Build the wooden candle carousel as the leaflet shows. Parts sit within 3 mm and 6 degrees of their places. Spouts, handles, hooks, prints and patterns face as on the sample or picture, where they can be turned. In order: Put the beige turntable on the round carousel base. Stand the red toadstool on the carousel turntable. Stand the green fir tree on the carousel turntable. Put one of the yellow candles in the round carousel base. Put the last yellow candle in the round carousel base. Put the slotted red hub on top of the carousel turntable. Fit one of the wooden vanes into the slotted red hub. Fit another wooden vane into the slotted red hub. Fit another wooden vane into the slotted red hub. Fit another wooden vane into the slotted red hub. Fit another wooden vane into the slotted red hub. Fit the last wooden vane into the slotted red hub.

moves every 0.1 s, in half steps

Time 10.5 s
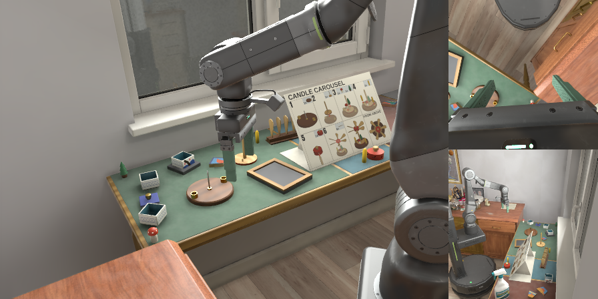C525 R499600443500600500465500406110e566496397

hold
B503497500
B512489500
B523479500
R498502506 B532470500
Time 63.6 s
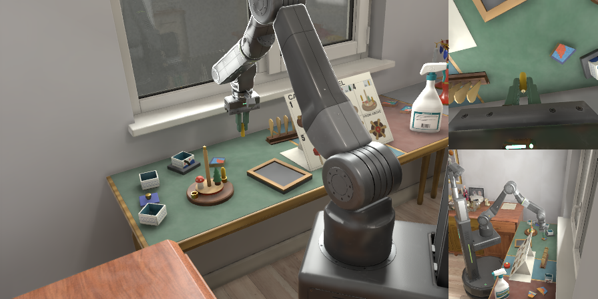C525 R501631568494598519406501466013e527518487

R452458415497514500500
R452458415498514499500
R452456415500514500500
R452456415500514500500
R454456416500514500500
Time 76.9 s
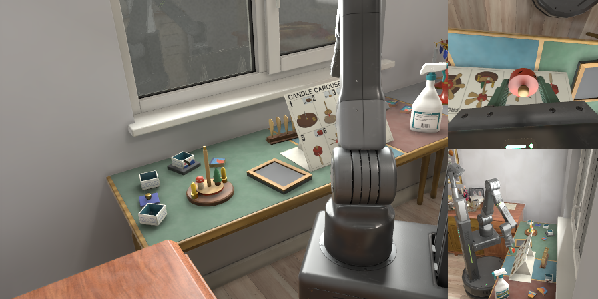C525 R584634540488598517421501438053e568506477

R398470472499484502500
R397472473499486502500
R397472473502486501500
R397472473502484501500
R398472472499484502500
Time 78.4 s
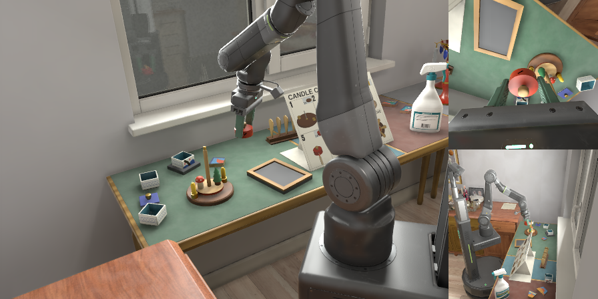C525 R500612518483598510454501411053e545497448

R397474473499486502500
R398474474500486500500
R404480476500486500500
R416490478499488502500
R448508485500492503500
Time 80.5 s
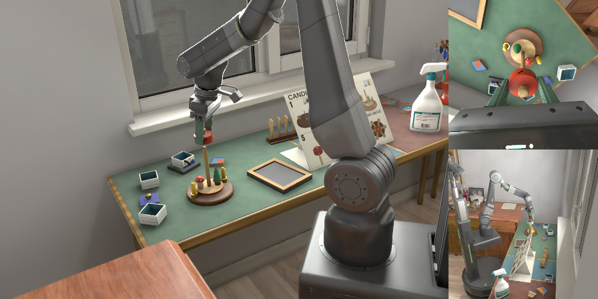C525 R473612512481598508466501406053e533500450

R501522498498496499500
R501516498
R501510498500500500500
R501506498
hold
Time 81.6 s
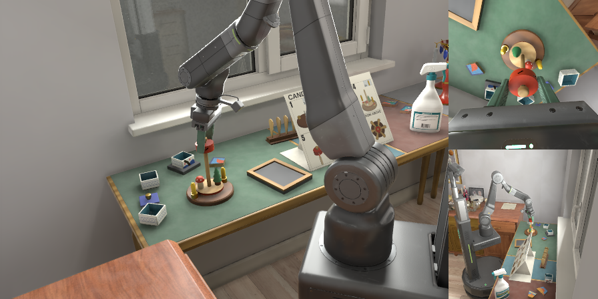C525 R473619512481598507468501405053e530502452

R501512498
R501514498
hold
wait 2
R501508498
R501504498498500499514
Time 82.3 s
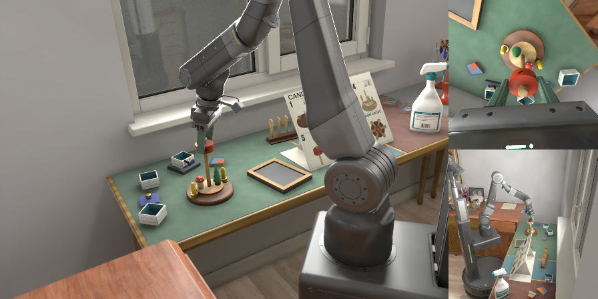C525 R473619512481598507468501405053e530502452

R501502498
R501500498
hold
hold
hold
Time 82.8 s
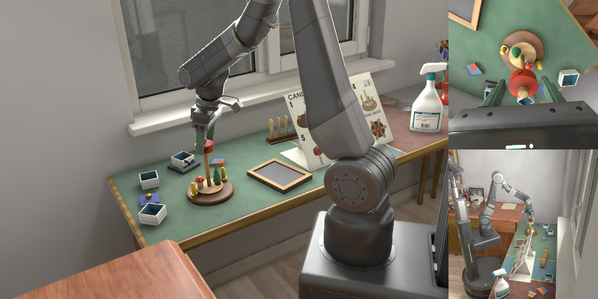C525 R473619512481598507468500405067e530502453

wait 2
R501496498
R501486498e501488498
R501474498e500474500
R501462498e500462500
R501452498e502458497
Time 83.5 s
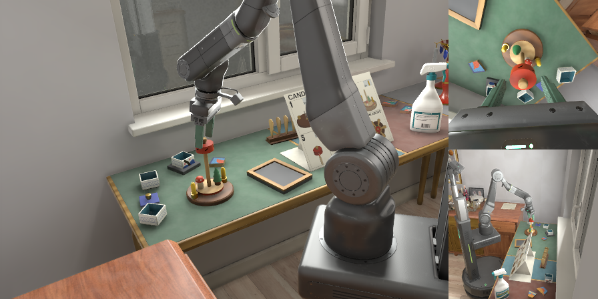C525 R473612512481598507468500405067e530497452

R501448498e505456496
R501452498e502458497
R501460498e500460500
R501462498e499460502
R501460498e500458500
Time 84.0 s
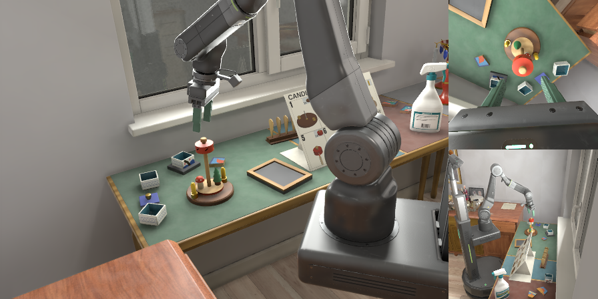C525 R473600512481598507468500405067e531486452

R501458498e500458500
R501458498e500458500
R501458498e500458500
R501458498e500458500
R501458498e500458500
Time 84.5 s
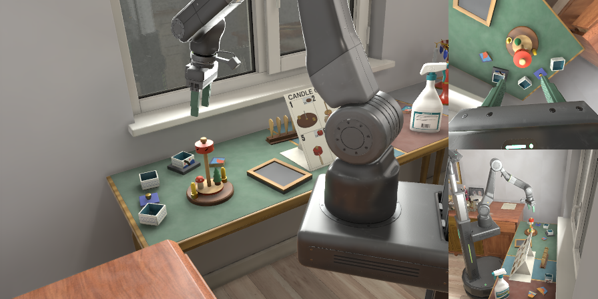C525 R473589511481598507468500405067e531474452

R501458498e500458500
R501460498e499460502
R501468498e495462504
R501480498e494472505
hold
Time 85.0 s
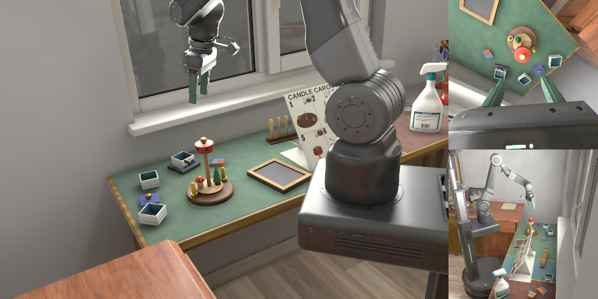C525 R473581511481598507468500405067e530464452

hold
hold
hold
hold
R509504512500504500460
R519512525500508500460
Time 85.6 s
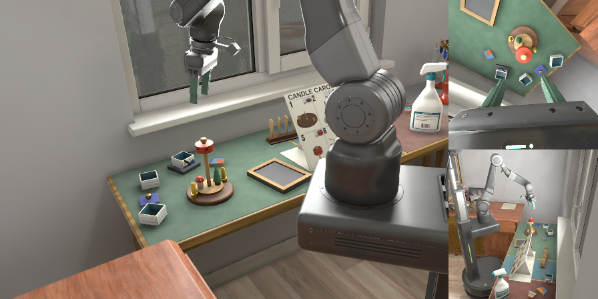C525 R474582513481598507466500406067e530464453

R531520545500514497460
R545528560500518497500
R552534573500522497461
R557538580500524497500
R557540583498524496500
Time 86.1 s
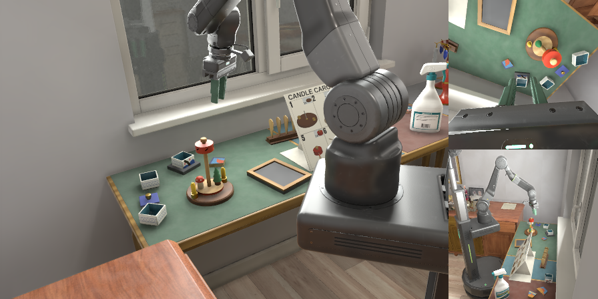C525 R486590530485598509451500413027e527468465

R559540581498526496500
R559538581500526497500
R559538581500526497500
R557540580497526498500
R557540580497524498500
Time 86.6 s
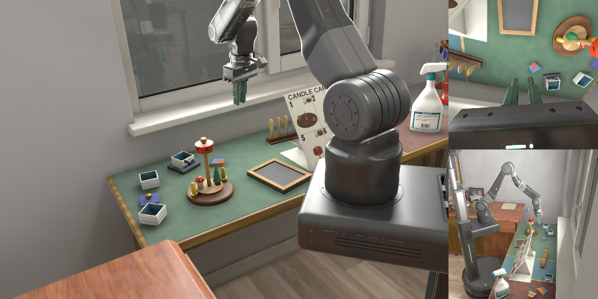C525 R501601553490599509431499427016e527478484

R557538580500524497500
R557538580500526497500
R557538580500526497500
R559538581498524499500
R557538580497524498500
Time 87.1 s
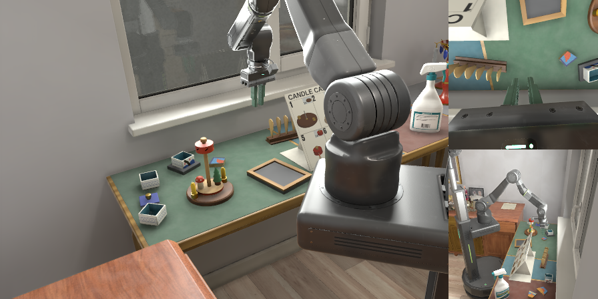C525 R519613578494599508415499448016e531491503

R557538577497524498500
R553536572500524497500
R545536563500520497500
R528534542500512500500
R515530519500506500500
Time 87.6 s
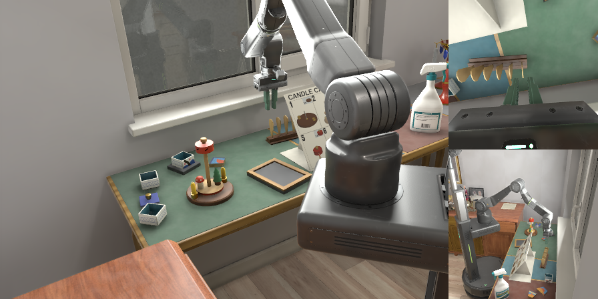C525 R530624594497600507407499463016e535507517

R505518506
R500508500
R500502497
hold
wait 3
R501498496
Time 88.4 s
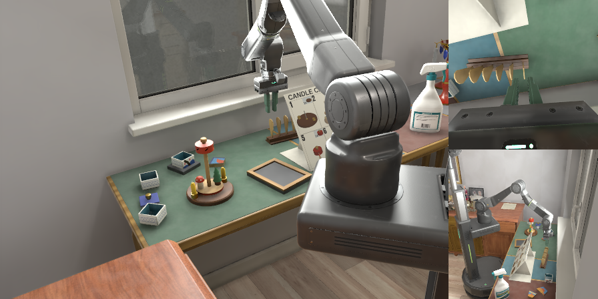C525 R530626595497600507407500463016e535509518

hold
hold
hold
R501512498
R501528498
R500544500
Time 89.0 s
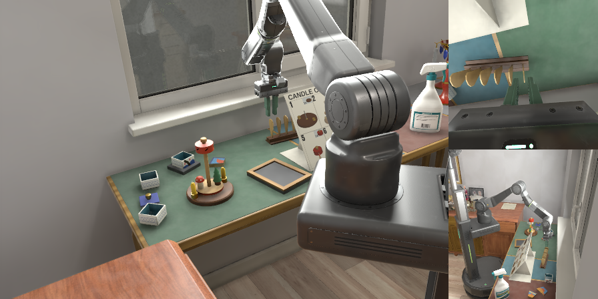C525 R530631595497600507407500463016e535511519

R499552502500502500500
R500548500
R500534500
R501518498
R501508498
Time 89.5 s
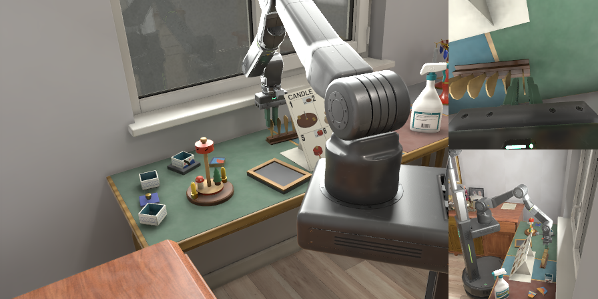C525 R530641595497600507407500464016e534519523

hold
hold
R501498496500500500484
hold
hold
hold
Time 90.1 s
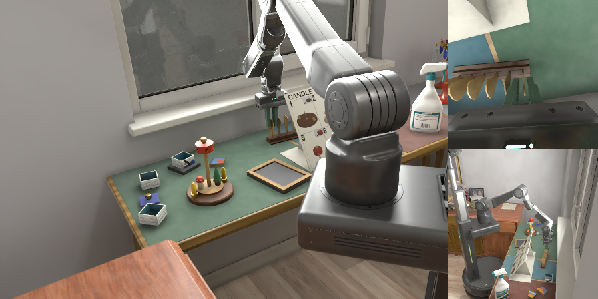C525 R530641595497600506407500464016e534519523

hold
hold
hold
hold
R501482498
R500466497
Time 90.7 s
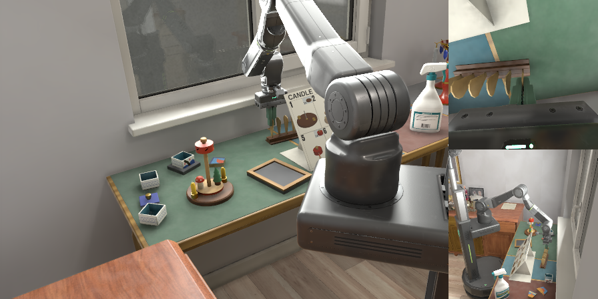C525 R530640595497600506407500464002e534518523

R496448489500498497500
R487438477498494493500
R470444451494488485500
R452460425492482478500
R445466411491480473500
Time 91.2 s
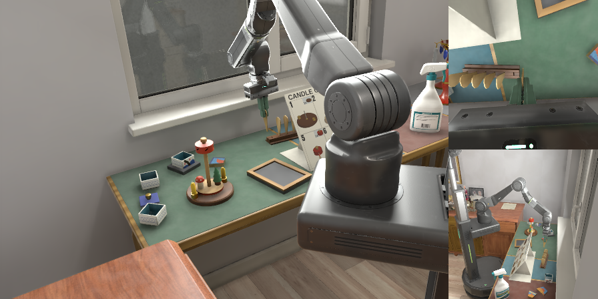C525 R522626583510599502412510454002e528507514

R445464411491480473500
R446464413490480474500
R446466413490480474500
R445466411491480475500
R443464413492480474500
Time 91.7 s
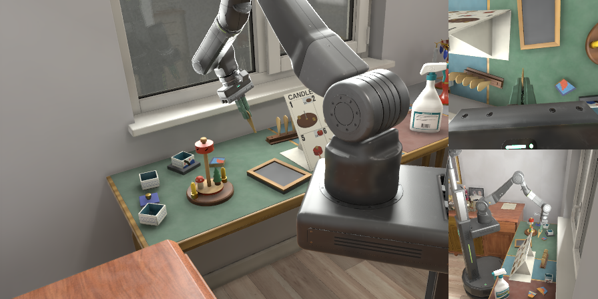C525 R506616559534594499427526437002e513498500

R445462414495480474500
R447464416498480473500
R445464417500478474500
R444464416502478474500
R443462417505480474500
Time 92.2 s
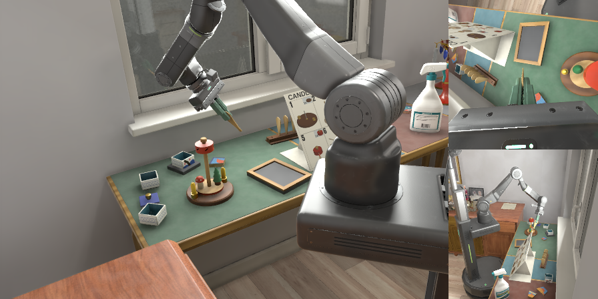C525 R491607536556582508450542424002e499494482

R444462419507478475500
R444462421510478475500
R443462420512478474500
R441462419512478474500
R443464420512476474500
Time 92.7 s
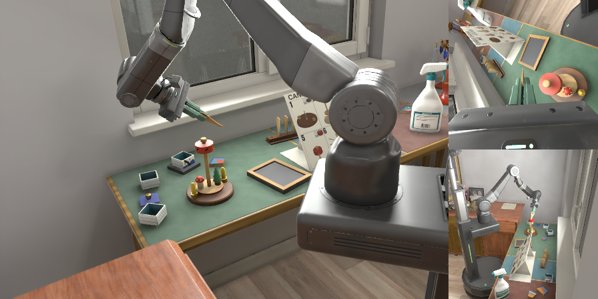C525 R474596515570565530479559422002e487493462

R443468423514476475500
R444476426514476475500
R446494433517476478500
R451518439518476481500
R458544450519474482500
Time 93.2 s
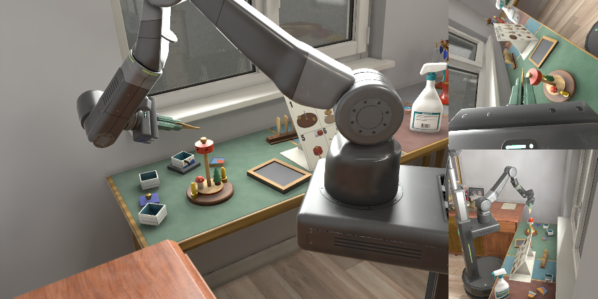C525 R459596496572543555510572431002e475500444

R463562459522474484500
R470570467521476489500
R477568474517478491500
R496550495512484494500
R515530514507492498500
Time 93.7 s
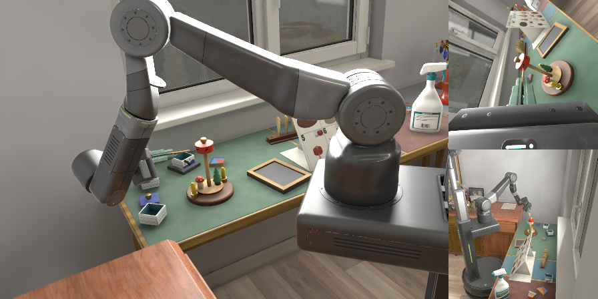C525 R454612490563525574530580448002e463519434

R518512516
R510504510
R505500504500500500500
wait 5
R502498501
R503498502
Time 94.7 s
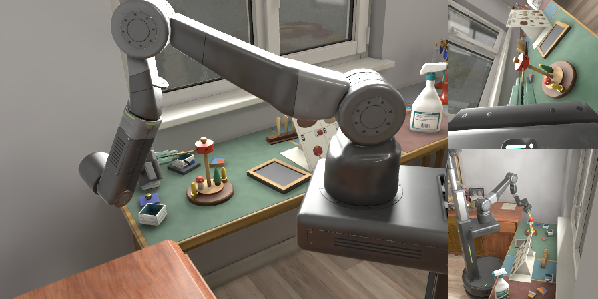C525 R455613492562524574530580448002e462520436

hold
R503500502
hold
hold
R508500509
R515504517
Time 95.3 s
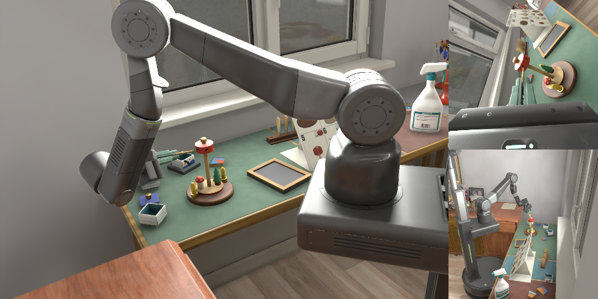C525 R456613493562524574530580448002e462520436

R518504516
R513502510
R507500508
R507500508
R508500506497500500500
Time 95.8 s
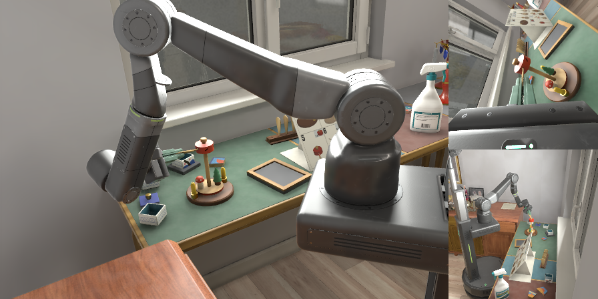C525 R459614496563524574530580448002e463520439

R506500505
R506498505497500500500
R508500506496500502500
R509500507
R509502507
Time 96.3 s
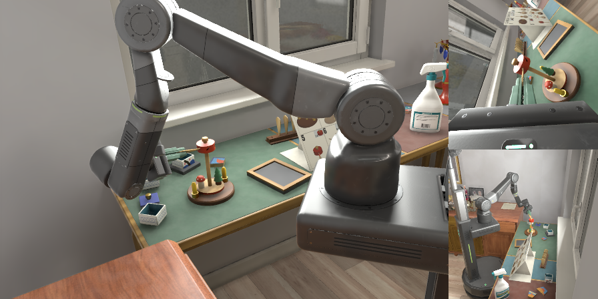C525 R460614498562527573530579446002e464518440

R509504507
R509504507
R508504506
R506504505
hold
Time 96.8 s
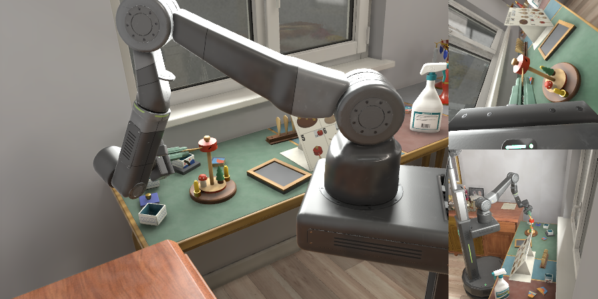C525 R462615499562526574530579447002e464518441

R506502502
R504502501498500503500
hold
hold
R503502502499500502500
R503502502500500500500
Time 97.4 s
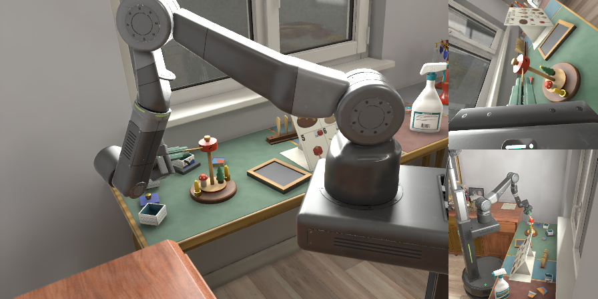C525 R462615499562526574530579447002e464518442

R502502501501502498500
R503502500501502498500
R503502500501500498500
R501500498501500498500
R502500501501502498500
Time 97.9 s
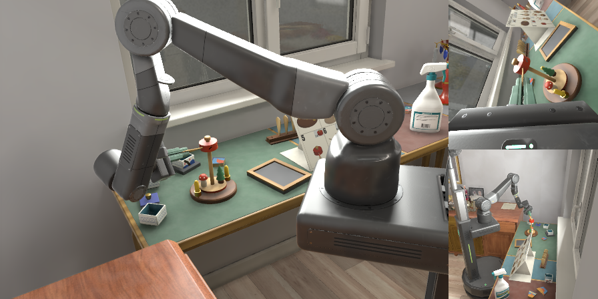C525 R462615499563523574531580448002e463520442

R502500501501502498500
R503500502
R505500504
R506500505
R508500506499500502500
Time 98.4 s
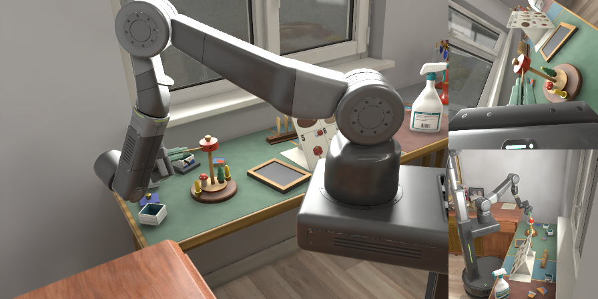C525 R462615500564522574532580449002e462521442

R508502506
hold
R504502501
hold
hold
R502500501500502500500
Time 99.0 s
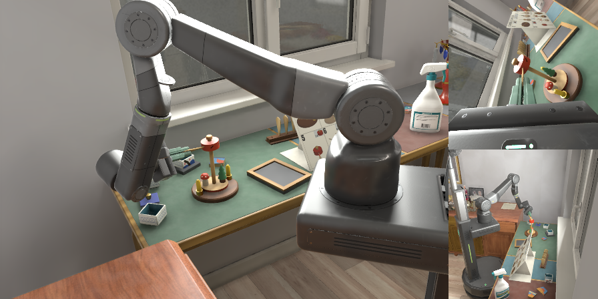C525 R463615501564522574532580449002e463521443

R500500500500504500500
R500500500500504500500
R500500500500502500511
hold
R503498500500500500500
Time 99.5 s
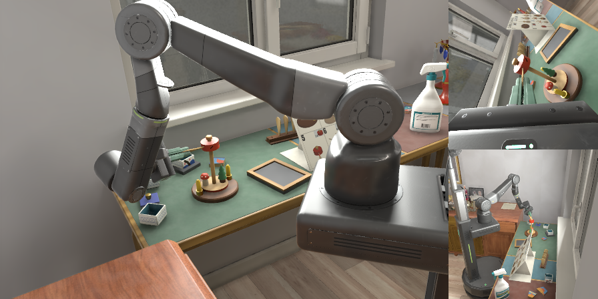C525 R462615501566521572531580449002e462522443

hold
hold
hold
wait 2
R497494488
R492486474500500500540
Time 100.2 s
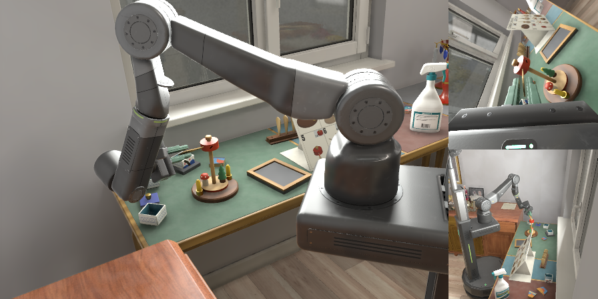C525 R462615500566521572531580449013e462522442

R490478464496502505540
R491478463493506509540
R499484479487510517540
R506492499482514524540
R511496509482516527540
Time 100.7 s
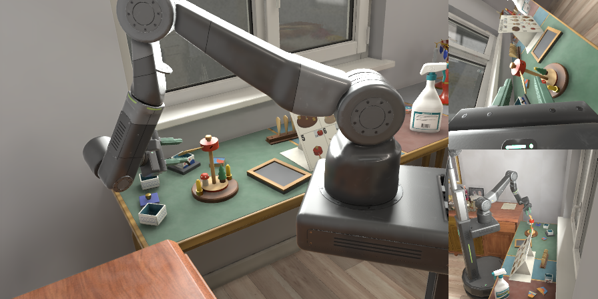C525 R461611493567535565518578440052e466512439

R511498509482516527540
R508496509479516527500
R508496509479516527500
R507496508482514527500
R507496508484514528500
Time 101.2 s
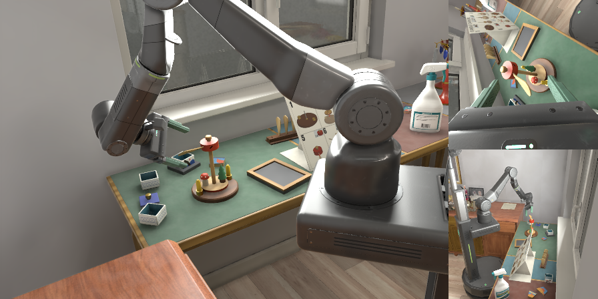C525 R462610496564560548492568427092e475500445

R507494508484516528500
R507494508484516528500
R505494506485514529500
R504494508487514530500
R504492508488516531500
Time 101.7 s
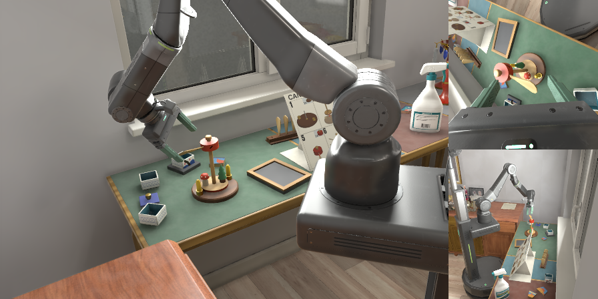C525 R464609498548583528463548421092e486490451

R504492508488516531500
R503492510488514531500
R503492510490514530500
R504492508491516531500
R501492508491516531500
